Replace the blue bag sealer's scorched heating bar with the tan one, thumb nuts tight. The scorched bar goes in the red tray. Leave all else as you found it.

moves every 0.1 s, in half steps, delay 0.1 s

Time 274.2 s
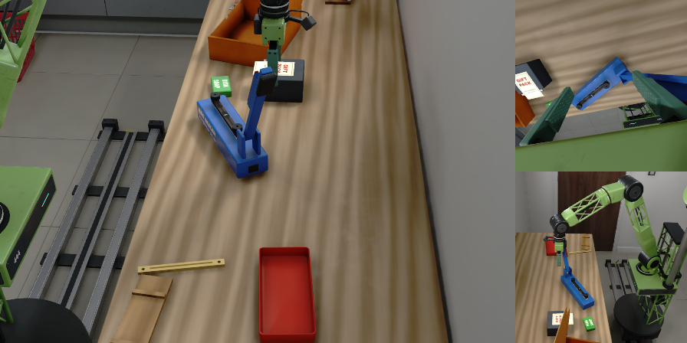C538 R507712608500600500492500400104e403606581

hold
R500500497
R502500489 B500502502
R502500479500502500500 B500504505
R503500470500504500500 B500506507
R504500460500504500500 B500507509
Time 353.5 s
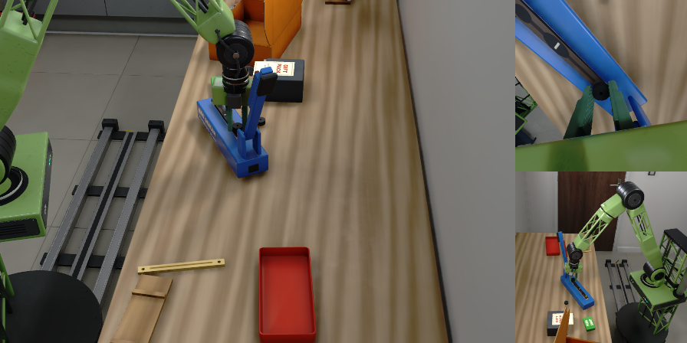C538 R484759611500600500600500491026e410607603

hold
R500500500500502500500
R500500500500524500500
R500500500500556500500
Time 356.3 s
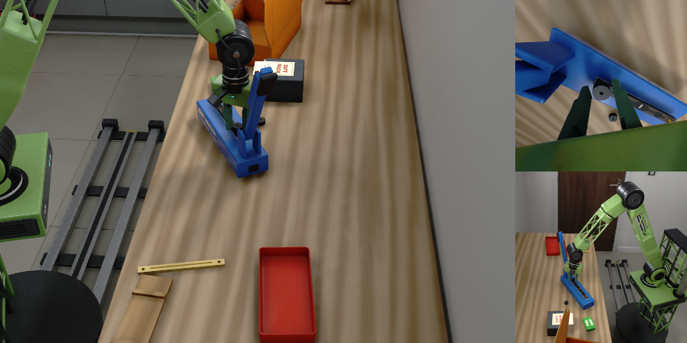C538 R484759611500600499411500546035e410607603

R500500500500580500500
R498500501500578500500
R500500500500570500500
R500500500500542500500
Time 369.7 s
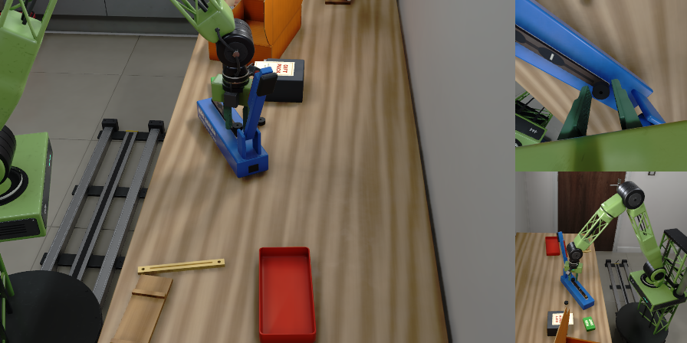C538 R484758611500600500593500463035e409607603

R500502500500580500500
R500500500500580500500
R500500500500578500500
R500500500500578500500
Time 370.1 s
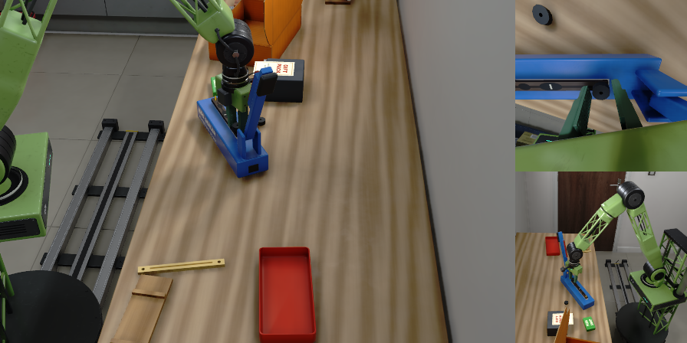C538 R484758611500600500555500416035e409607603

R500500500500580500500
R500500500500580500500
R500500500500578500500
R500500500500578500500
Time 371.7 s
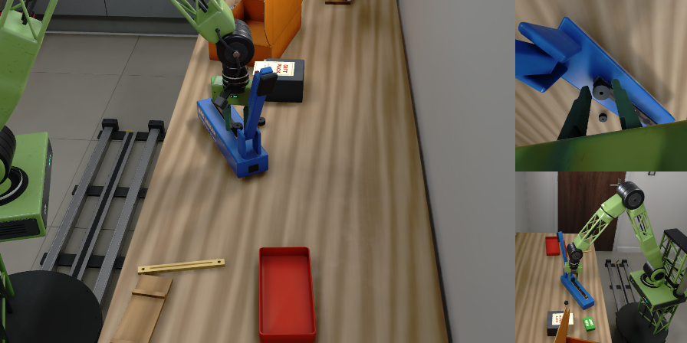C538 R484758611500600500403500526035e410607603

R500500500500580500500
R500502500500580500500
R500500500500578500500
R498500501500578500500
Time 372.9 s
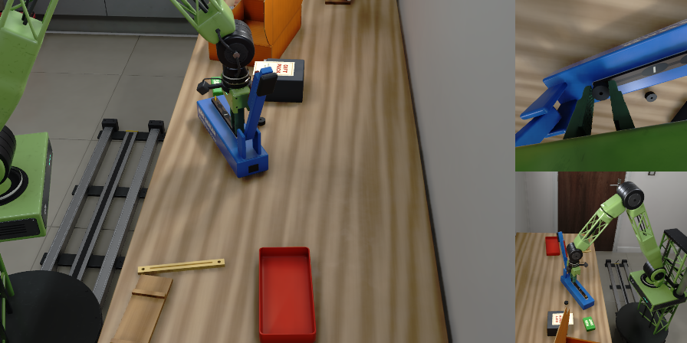C538 R484758611500600500470500595025e410607603

hold
hold
R500500500500476500500
R500500500500444500500
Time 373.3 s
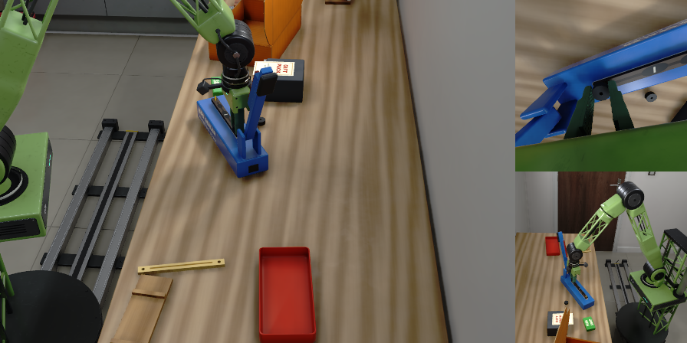C538 R484758611500600500470500595024e410607603

R500500500500426500500
R500500500500420500500
R500500500500420500500
R500500500500420500500
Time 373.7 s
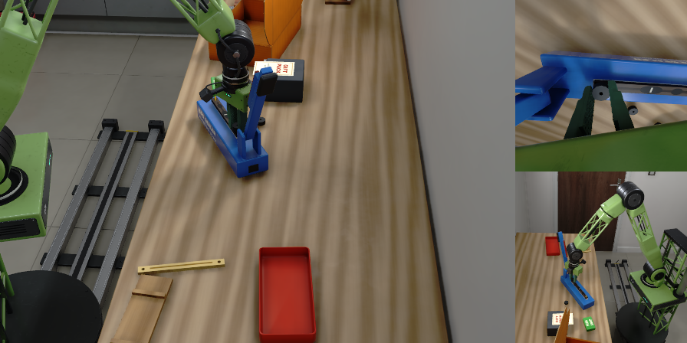C538 R484758611500600500428500569024e410607603

R500500500500420500500
R500500500500422500500
R500500500500422500500
R500500500500420500500
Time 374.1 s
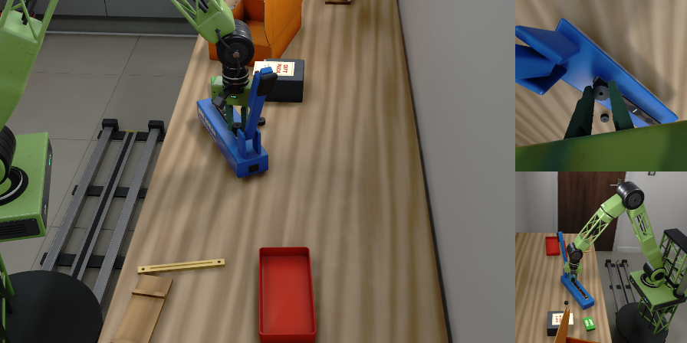C538 R484758611500600500401500516024e410607603

R500500500500420500500
R500500500500422500500
R500500500500422500500
R500500500500420500500
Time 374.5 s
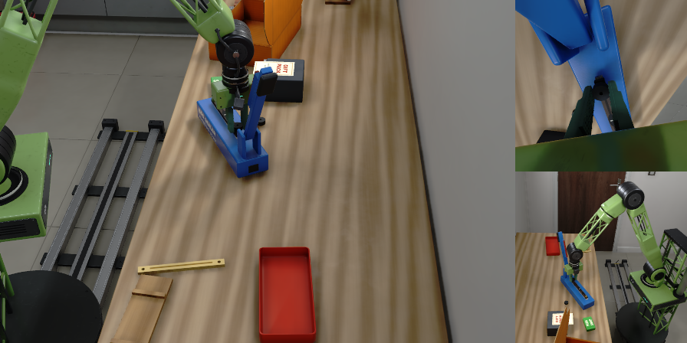C538 R484758611500600500410500457024e410607603

R500500500500420500500
R501500502500420500500
R501500502500422500500
R501500502500422500500
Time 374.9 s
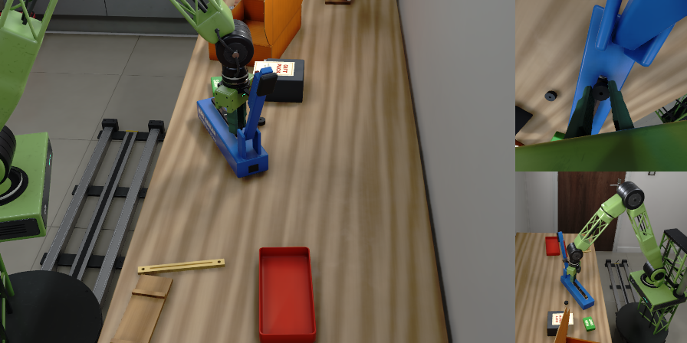C538 R484758611500600500451500413024e410607603

R500500500500420500500
R500500500500420500500
R501498502500420500500
R501498502500422500500
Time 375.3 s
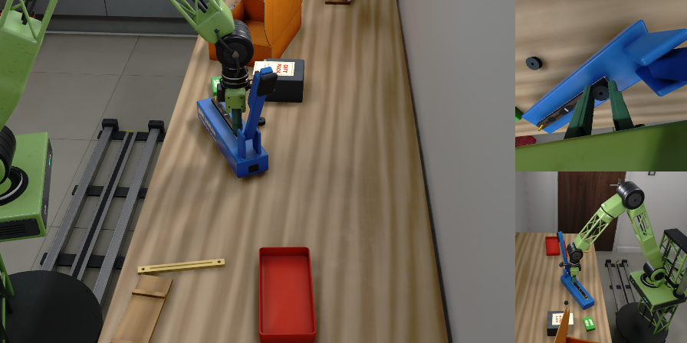C538 R484758611500600500509500400024e409607603

R501498502500422500500
R501498502500420500500
R501496502500420500500
R501496502500422500500
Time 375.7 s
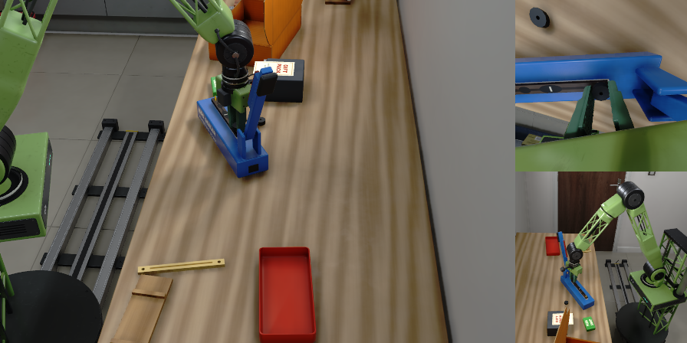C538 R484758611500600500564500423024e409607603

R500496500500422500500
R500494500500420500500
R501494502500428500500
R500494503500458500500
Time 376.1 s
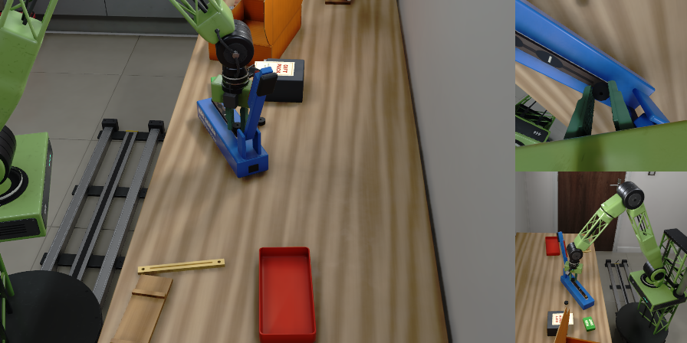C538 R484758611500600500596500473024e409607603

R500494503500486500500
hold
R500494500
R500494500500500500510
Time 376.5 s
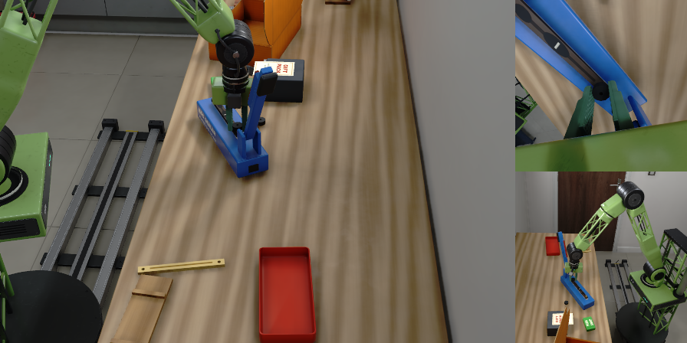C538 R484758611500600500600500492024e410607603

hold
hold
hold
R500502500501510502500
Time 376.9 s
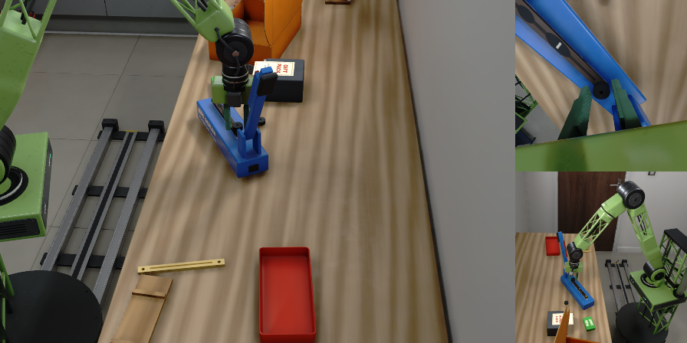C538 R484757611500600500600500492034e409607603

R500500500500538500500
R500502500500566500500
R498500501500578500500
R500500500500580500500
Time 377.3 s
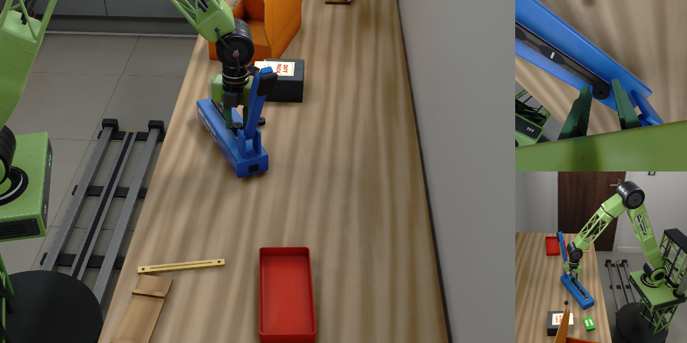C538 R484758611500600501594500465034e409607603

R500500500500580500500
R500502500500580500500
R500502500500580500500
R500500500500580500500
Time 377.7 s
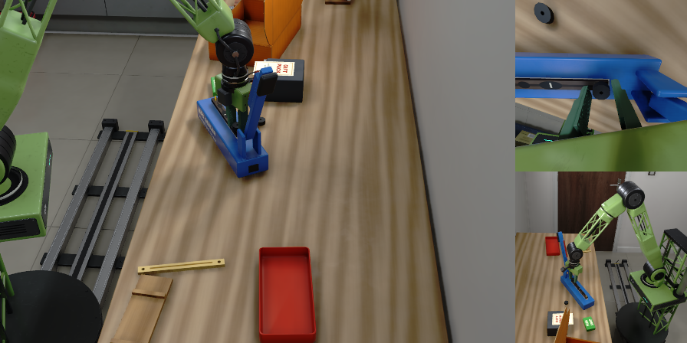C538 R484758611500600500557500418034e409607603

R500500500500580500500
R500500500500580500500
R500500500500580500500
R500500500500580500500
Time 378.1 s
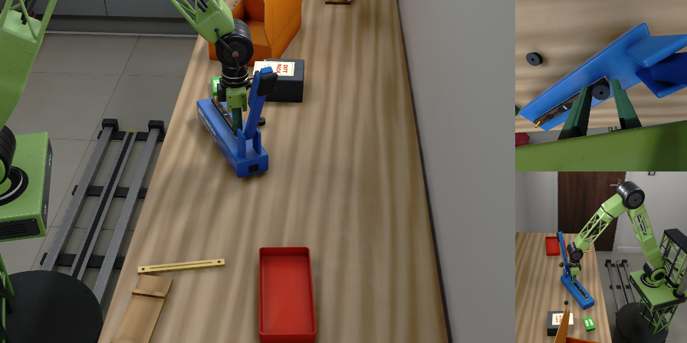C538 R484758611501600500499500400034e409607603

R500502500500580500500
R500502500500580500500
R500500500500580500500
R500500500500580500500
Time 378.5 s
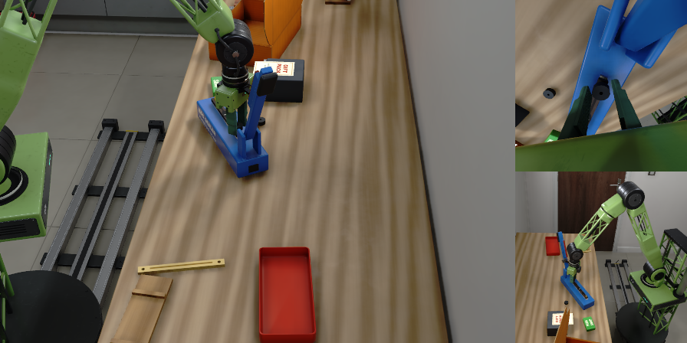C538 R484758611500600500448500414034e409607603

R500500500500580500500
R500500500500580500500
R500500500500580500500
R500500500500580500500
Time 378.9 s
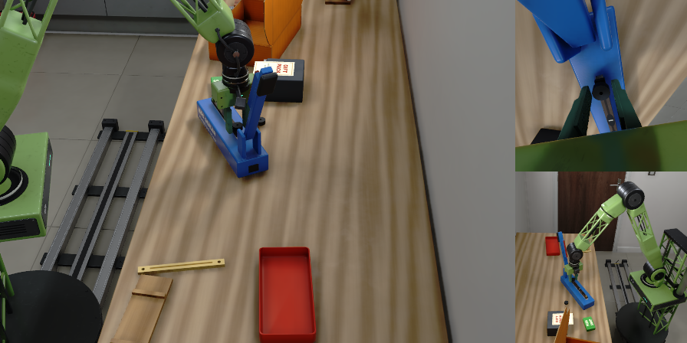C538 R484758611500600500406500467034e409607603

R500502500500580500500
R500500500500580500500
R500500500500576500500
R500500500499546498500
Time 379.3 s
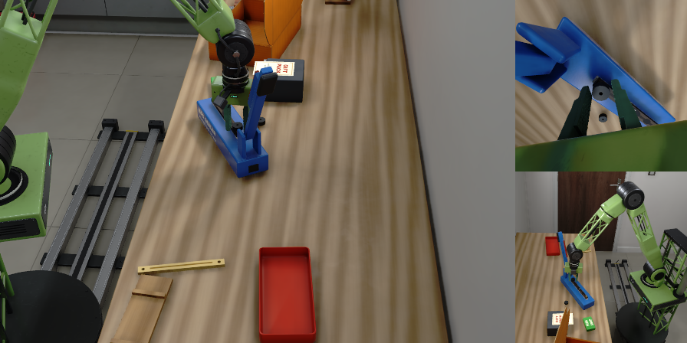C538 R484758611500600500404500527034e410607603

R500500500499516498500
R500500500500502500500
R500500500500500500481
hold
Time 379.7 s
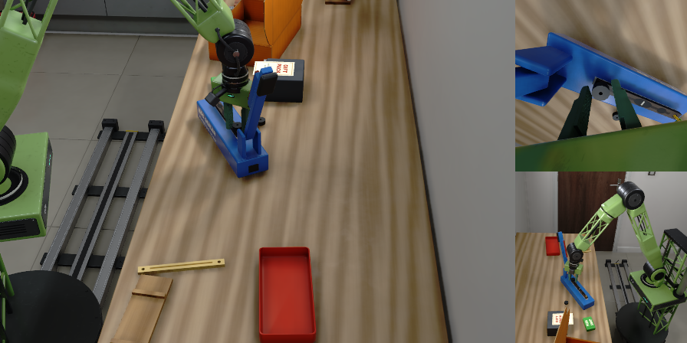C538 R484758611500600499411501547034e409607603

hold
hold
hold
hold
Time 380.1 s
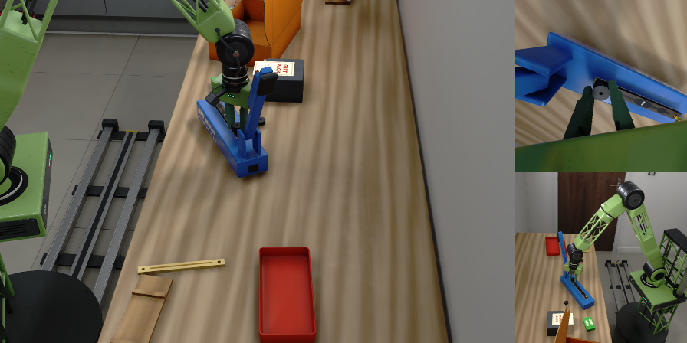C538 R484758611500600499412501547025e410607604

R500500500500494500500
R500500500500464500500
R500500500500434500500
R500500500500420500500
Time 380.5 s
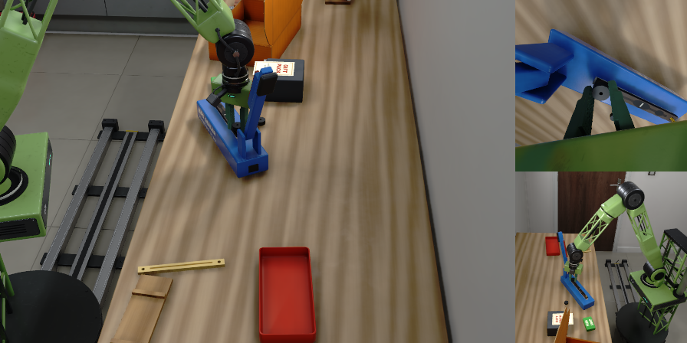C538 R484758611500600499407501536025e410607604

R500500500500418500500
R500500500500418500500
R500500500500418500500
R500498500500418500500
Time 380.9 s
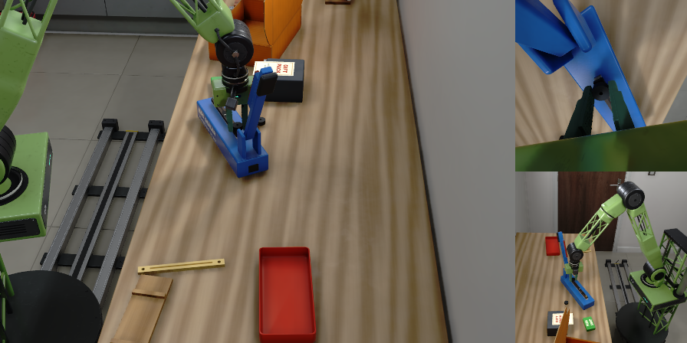C538 R484758611501600500403501476025e409607603

R500498500500420500500
R502498499500420500500
R502496499500418500500
R502496499500418500500
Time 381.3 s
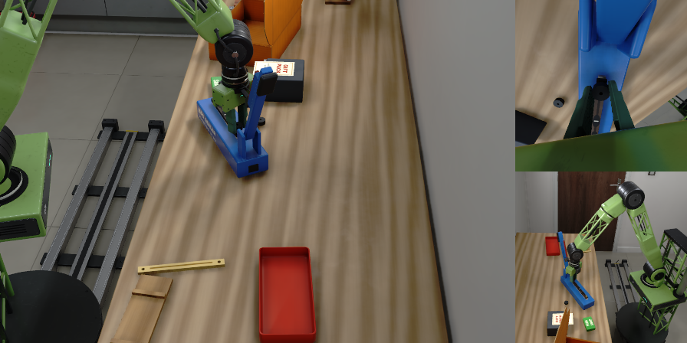C538 R484758611501600500435501424025e409607603

R500496500500418500500
R500494500500418500500
R500494500500424500500
R500494500500452500500
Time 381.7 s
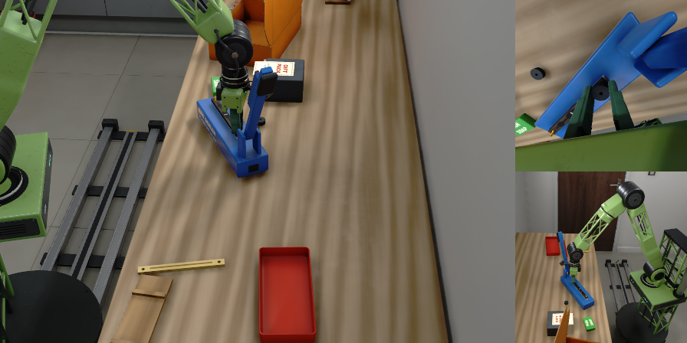C538 R484758611501600501492501400025e409607603

hold
hold
hold
R501494502500466500500
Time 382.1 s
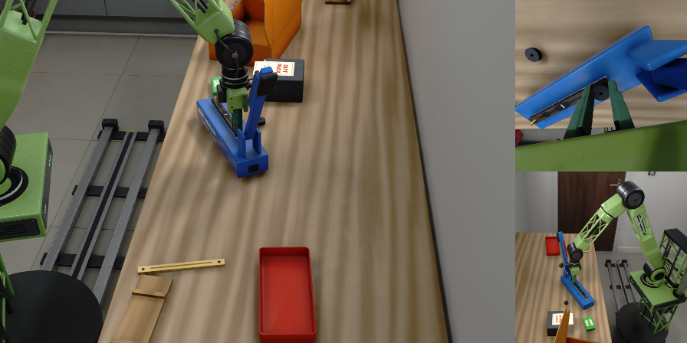C538 R484758611500600501513501401025e409607603

R501494502500432500500
R500494500500420500500
R500494500500418500500
R500494500500418500500
